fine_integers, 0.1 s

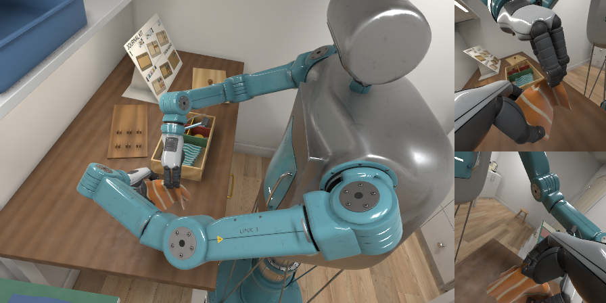R 394 7 198, -13 14 -98, 2 99 14, 1, tips 16 42 123, 21 57 125, 4 58 125. L 455 23 133, -43 -1 -90, -3 100 0, 43, tips 15 -18 124, 21 -76 126, 4 -76 125. Base. Camera 275 517 853, -1 -72 -70, -98 -12 14
39361,691,19779,-124,-30005,-2133,79,1568,4161,12305,2056,5723,12486,382,5756,12520,45535,2340,13323,431,-26963,65,4316,1506,-1774,12415,2067,-7576,12556,425,-7604,12518,0,0,0

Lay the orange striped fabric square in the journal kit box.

39362,691,19784,-125,-30008,-2134,0,1776,6201,11346,2006,4260,11864,405,4923,12177,45535,2338,13325,431,-26963,66,4361,1511,-1886,12415,2069,-7547,12546,429,-7576,12510,-7,0,0
